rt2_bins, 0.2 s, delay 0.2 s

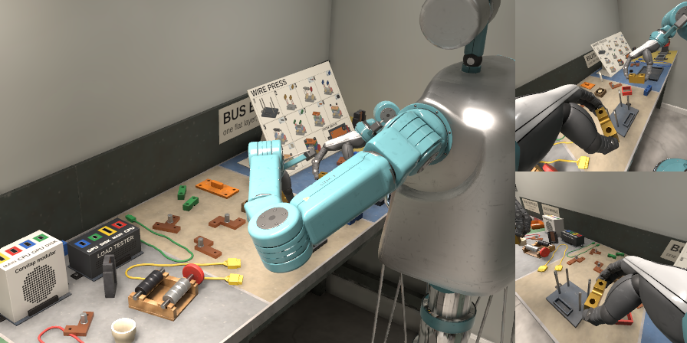R 397 -81 172, -12 52 -85, 97 23 0, 54, tips 16 11 125, 24 81 125, 6 80 126. L 355 170 228, -22 -38 -90, -87 50 0, 54, tips 15 -12 124, 23 -81 125, 7 -82 126. Base. Camera -477 1339 1002, 56 -70 -44, -78 -62 1

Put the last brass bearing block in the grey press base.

0 132 133 127 129 127 115 150 128 128 128 128 128 128 128 128 128 128 128 128 128 128 128 150 128 128 128 128 128 128 128 128 128 128 128 128
